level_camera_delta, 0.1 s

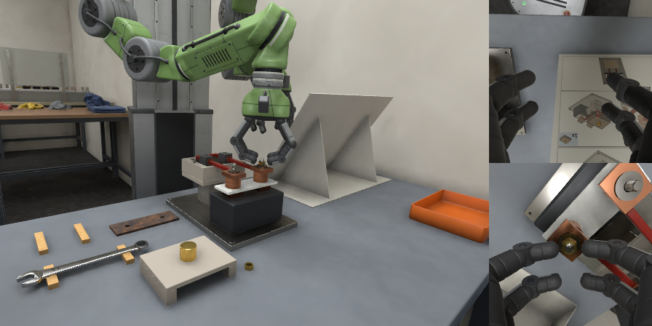R 44 149 593, 0 100 0, -100 0 10, 19, tips 18 -18 131, 18 18 131, -18 17 130, -18 -17 130. L 77 101 815, 0 100 0, 78 0 63, 71, tips 18 44 147, 18 -43 146, -18 -44 147, -18 44 146. Base. Camera 271, 1 25 97, 100 -5 0

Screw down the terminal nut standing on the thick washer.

R491500498500442500499t500500500i500500500m500500500r500500500 L500500500500500500501t500500500i500500500m500500500r500500500 B500500500
